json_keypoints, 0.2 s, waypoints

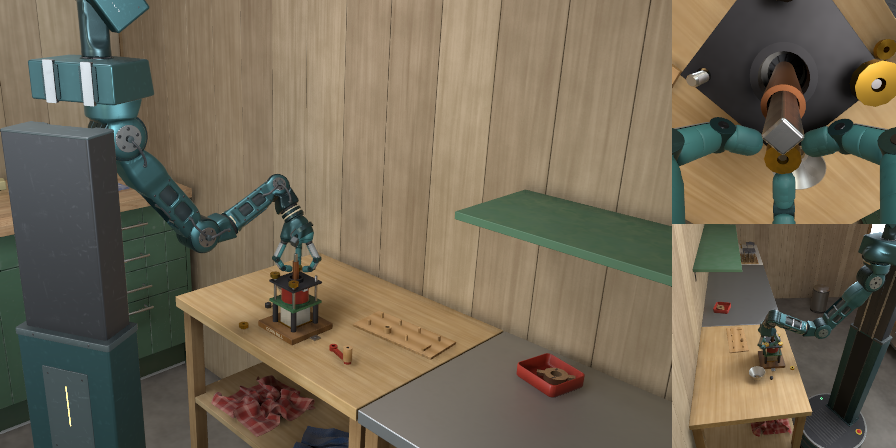R 456 -292 1001, 0 -1 -100, 23 97 -1, 33, tips 0 -27 136, 21 12 136, -21 12 136. Base. Camera -1236 -938 1766, 90 28 -33, 31 -95 2
{"arm": {"points": [456.6, -291.1, 1120.9, 450.1, -318.0, 1001.1, 462.3, -266.1, 1000.6], "thumb": [0.0, -27.0, 135.5], "index": [20.7, 12.0, 135.8], "middle": [-20.8, 12.0, 135.9]}, "base": [0.0, 0.0, 0.000]}

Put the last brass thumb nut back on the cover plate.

{"arm": {"points": [456.6, -291.0, 1120.8, 448.7, -323.9, 1001.1, 463.8, -260.0, 1000.6], "thumb": [0.0, -30.4, 136.1], "index": [26.3, 15.6, 136.6], "middle": [-27.7, 15.8, 136.8]}, "base": [-0.3, 0.0, 0.000]}
